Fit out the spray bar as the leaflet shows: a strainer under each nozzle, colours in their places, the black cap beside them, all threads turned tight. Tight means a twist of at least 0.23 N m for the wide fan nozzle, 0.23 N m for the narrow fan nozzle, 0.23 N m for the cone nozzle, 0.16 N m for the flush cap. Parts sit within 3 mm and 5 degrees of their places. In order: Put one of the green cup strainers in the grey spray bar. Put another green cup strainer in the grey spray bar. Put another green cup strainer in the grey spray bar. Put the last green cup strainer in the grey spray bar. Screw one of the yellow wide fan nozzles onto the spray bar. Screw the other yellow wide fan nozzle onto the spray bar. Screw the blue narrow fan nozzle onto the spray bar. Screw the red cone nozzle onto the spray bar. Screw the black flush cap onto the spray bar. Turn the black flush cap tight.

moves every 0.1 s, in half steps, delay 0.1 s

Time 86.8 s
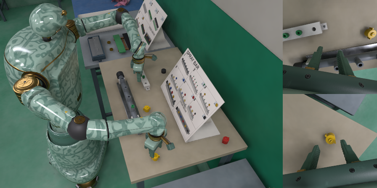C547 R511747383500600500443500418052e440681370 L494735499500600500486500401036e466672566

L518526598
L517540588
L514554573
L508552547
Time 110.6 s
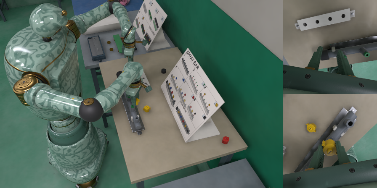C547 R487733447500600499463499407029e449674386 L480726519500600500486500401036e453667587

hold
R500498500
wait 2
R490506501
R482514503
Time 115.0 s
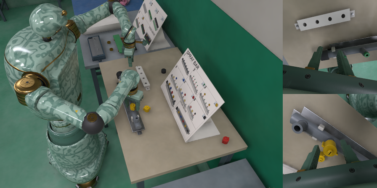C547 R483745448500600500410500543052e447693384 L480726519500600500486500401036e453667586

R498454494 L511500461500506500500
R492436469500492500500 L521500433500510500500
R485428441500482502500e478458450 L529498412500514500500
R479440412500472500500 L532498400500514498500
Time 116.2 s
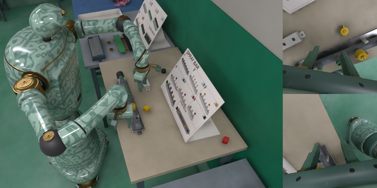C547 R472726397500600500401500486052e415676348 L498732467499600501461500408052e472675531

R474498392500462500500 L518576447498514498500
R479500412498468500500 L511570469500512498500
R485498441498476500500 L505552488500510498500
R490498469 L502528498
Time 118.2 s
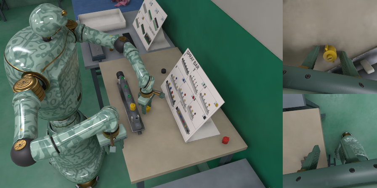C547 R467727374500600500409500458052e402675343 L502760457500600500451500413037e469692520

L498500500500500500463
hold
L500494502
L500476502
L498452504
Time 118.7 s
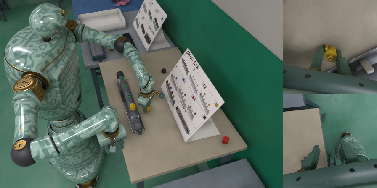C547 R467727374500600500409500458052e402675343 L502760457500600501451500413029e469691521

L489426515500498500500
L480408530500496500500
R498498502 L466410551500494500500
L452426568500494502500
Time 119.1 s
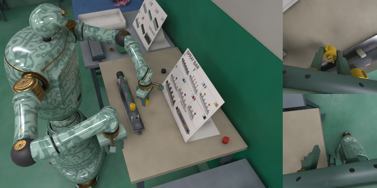C547 R467727374500600500409500458052e402675343 L499744461501600500453500412029e472680531

L443448584500492502500
L439464591502492502500
L434478595502492502500
L432486597502492504500
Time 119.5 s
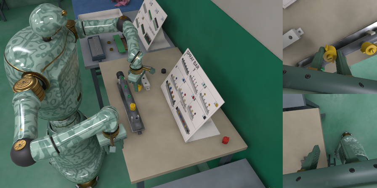C547 R467727374500600500409500458052e401675343 L487733479502600500457500410029e470673553

L432494597502492504500
L436498593502492502500
L448500576502494502500
L462498553502494502500
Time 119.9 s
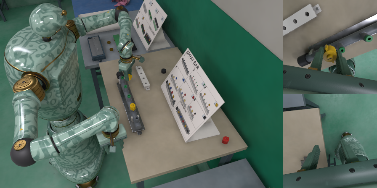C547 R467726374500600500409500458052e401675343 L473732498501600500462500407029e463670572

L480500526
hold
L498500502
hold
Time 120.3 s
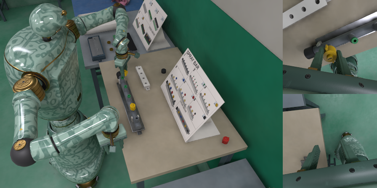C547 R467727374500600500409500458052e401675343 L470732503500600501464500407029e462670575

hold
hold
hold
L492508503
L483516507
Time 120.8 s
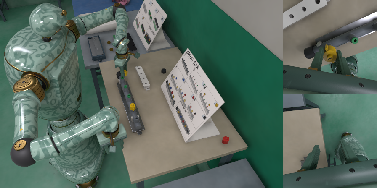C547 R467726374500600500409500458052e402675343 L469733503500600501464501407029e462670575

L479522506
L483526507
L490526503
L496522502
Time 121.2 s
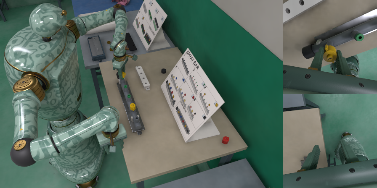C547 R467726374500600500409500458052e402675343 L466738505500600501464501407029e461673576

L498516500
L498512500
L500508500
L500506502
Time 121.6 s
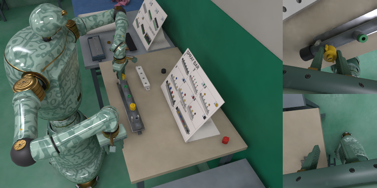C547 R467726374500600500409500458052e402675343 L466741505500600501464501407029e462675576

hold
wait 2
L500504504
L502504504
hold
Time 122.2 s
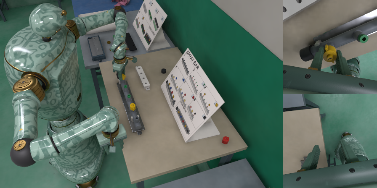C547 R467727374500600500409500458052e402675343 L466742505500600500464500407029e461676576

L502498500
L502498498
hold
L498500502
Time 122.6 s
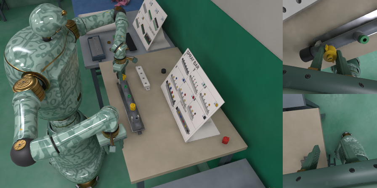C547 R467726374500600500409500458052e402675343 L466742505500600501464500407029e462676576

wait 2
L500498500
hold
L500500500
L500504500
L498508500
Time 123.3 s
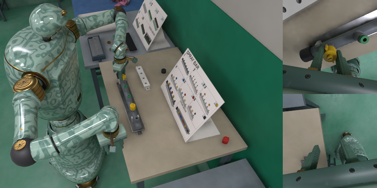C547 R467726374500600500409500458052e401675343 L466742505500600501464500407029e462676576

L498510502
L498508502500504500500
L500504500500524500500
L500502502500550500500
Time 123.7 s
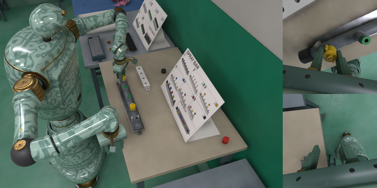C547 R467726374500600500409500458052e401675343 L466744505500600501461500408029e462677576

L500502502500578500500
L500502502500598500500
L500500502500606500500
L500500502500608500500e496530504
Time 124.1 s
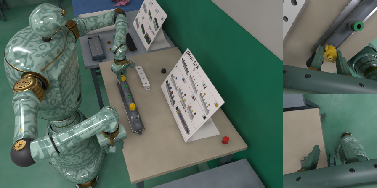C547 R467727374500600500409500458052e401675343 L466744505500600500416500445029e461681577

L500500502500610500500
L500500502500604500500
L500500502500580502500
L500500502500556502500
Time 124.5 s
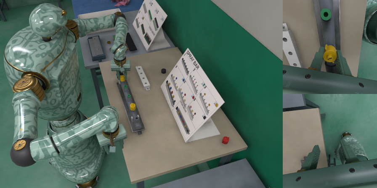C547 R467726374500600500409500458052e401675343 L466744505501600500402501518029e460686577

L500500502500534500500
L500498502500520500500
L500498502500510500500
hold
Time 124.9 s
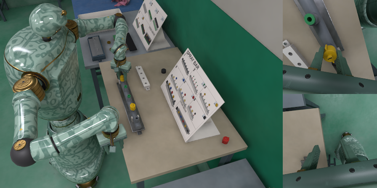C547 R467727374500600500409500458052e402675343 L466744505500600500408500539029e460687577

hold
L500498500500502500523
hold
hold
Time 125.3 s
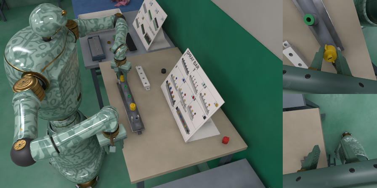C547 R467726374500600500409500458052e402675343 L466744505500600500408500540051e460687577

L498500500
L498494500
L498484500
L500468504500488500500
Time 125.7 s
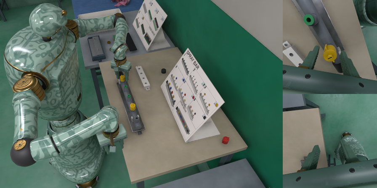C547 R467726374500600500409500458052e402675343 L466743505500600500409500541052e460686577

L501452510500466500500
L508448525500442500500
L514454545500420500500
L519466562500406500500
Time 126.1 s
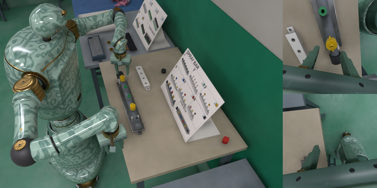C547 R467727374500600500409500458052e401675343 L468733510501600500400501502052e458677582

L523476570500402500500
L524484572502400500500
L522490574502400502500
L523492570500402500500
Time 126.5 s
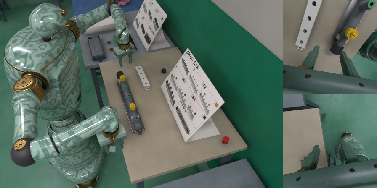C547 R467727374500600500409500458052e401675343 L473729525500600500425500434052e447672594

L521496566500402500500
L516498553502412500500
L511498537502430500500
L506498523500454500500
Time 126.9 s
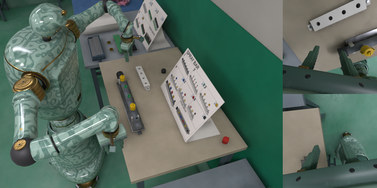C547 R467726374500600500409500458052e401675343 L476728537500600500479500402052e440671600

L503498510500480500500
L500500502
hold
hold
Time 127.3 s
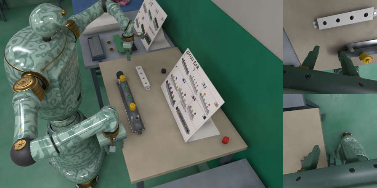C547 R467726374500600500409500458052e401675343 L477728538500600500488500401052e439671600

hold
hold
B504500496
B510499489
B515499482
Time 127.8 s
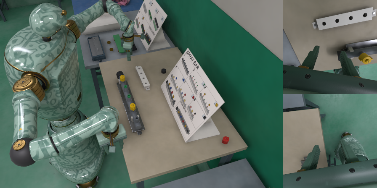C547 R467726372500600500408500460052e401675342 L479728536500600500486500401052e443671599

B519499477
B520499475
B519499477
B516499482
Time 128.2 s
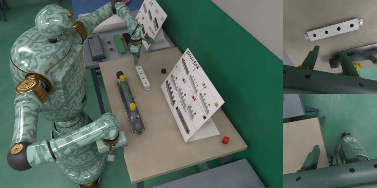C547 R468727364500600500406500466052e400675338 L491729526500600500479500402052e459671592

B510499488
hold
hold
hold
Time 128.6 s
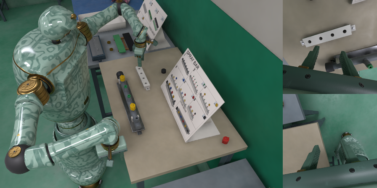C547 R467726361500600500405500468052e399675337 L494728523500600500477500403052e464671589

hold
hold
hold
hold
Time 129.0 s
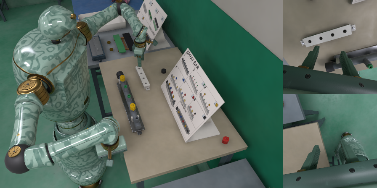C547 R468726361500600500405500468052e399675337 L494728523500600500477500403052e464671589

hold
hold
L520508506
L543518513
L573530522
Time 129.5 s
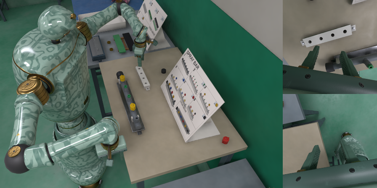C547 R467726361500600500405500468052e399675337 L497730524500600500477500403052e464672588

L592538527
L602540530
L606542530500498498500
L606542526
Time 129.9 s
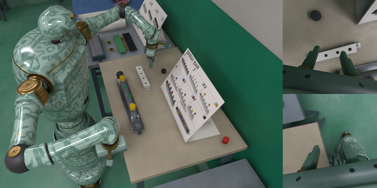C547 R468726361500600500405500468052e399675337 L517738530499600500478500403052e470676583

L609540523
L609536515
L608532509
L590524501
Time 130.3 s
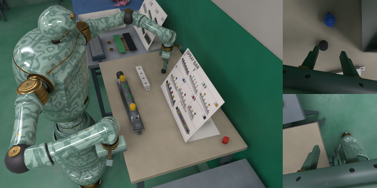C547 R468726361500600500405500468052e399675337 L540746534498600500478499402052e480682569

L562516497
L532506497
L510500499
hold
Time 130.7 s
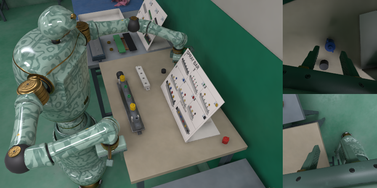C547 R468727361500600500405500468052e399675337 L551750534499600500478499402052e484684560

hold
hold
L500512500
L500526500
